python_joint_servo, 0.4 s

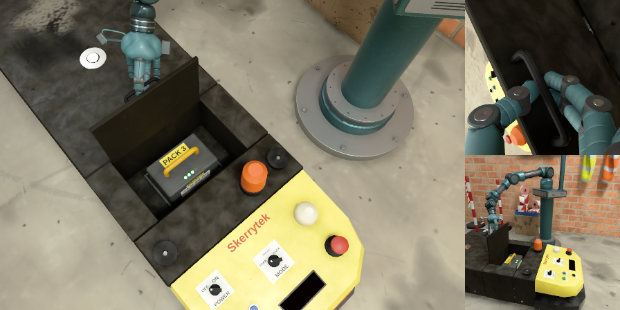R joints -6 94 43 -46 23 116, 734 301 514, 8 67 -74, 14 -74 -66, 3, tips 0 -12 144, 35 102 129, 12 9 147, -12 9 147, -35 102 129. Camera 482 829 1350, 0 -40 -92, -100 -6 3
arm.servo_j([-0.106, 1.645, 0.749, -0.802, 0.402, 2.028])
arm.gripper.move(0.003)
arm.move_thumb(0.000, -0.012, 0.144)
arm.move_index(0.035, 0.102, 0.129)
arm.move_middle(0.012, 0.009, 0.147)
arm.move_ring(-0.012, 0.009, 0.147)
arm.move_little(-0.035, 0.102, 0.129)

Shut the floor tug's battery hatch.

arm.servo_j([-0.179, 1.541, 0.991, -0.664, 0.263, 1.895])
arm.gripper.move(0.000)
arm.move_thumb(0.000, -0.006, 0.143)
arm.move_index(0.035, 0.101, 0.130)
arm.move_middle(0.012, 0.003, 0.145)
arm.move_ring(-0.012, 0.003, 0.146)
arm.move_little(-0.035, 0.101, 0.130)
